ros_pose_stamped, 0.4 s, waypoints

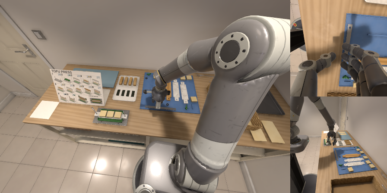R 451 155 176, 3 1 -100, 99 10 3, 14, tips 0 -20 175, 30 18 179, 0 17 178, -30 17 178. Base. Head 10 55. Camera 11 169 873, 57 10 -82, 17 -99 0
pose: {position: {x: 0.4512, y: 0.1552, z: 0.1759}, orientation: {x: 0.672, y: 0.740, z: 0.015, w: 0.008}}
gripper: {position: 0.0141}
thumb: {thumb_x: 0.0000, thumb_y: -0.0200, thumb_z: 0.1752}
index: {index_x: 0.0303, index_y: 0.0175, index_z: 0.1787}
middle: {middle_x: 0.0000, middle_y: 0.0174, middle_z: 0.1777}
ring: {ring_x: -0.0303, ring_y: 0.0174, ring_z: 0.1777}
base: {forward: 0.0000, left: 0.0000, turn_left: 0.000}
head: {pan: 0.173, tilt: 0.958}

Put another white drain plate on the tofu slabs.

pose: {position: {x: 0.4715, y: 0.0640, z: 0.1452}, orientation: {x: 0.675, y: 0.738, z: 0.008, w: 0.006}}
gripper: {position: 0.0144}
thumb: {thumb_x: 0.0000, thumb_y: -0.0202, thumb_z: 0.1752}
index: {index_x: 0.0303, index_y: 0.0171, index_z: 0.1782}
middle: {middle_x: 0.0000, middle_y: 0.0172, middle_z: 0.1776}
ring: {ring_x: -0.0303, ring_y: 0.0171, ring_z: 0.1776}
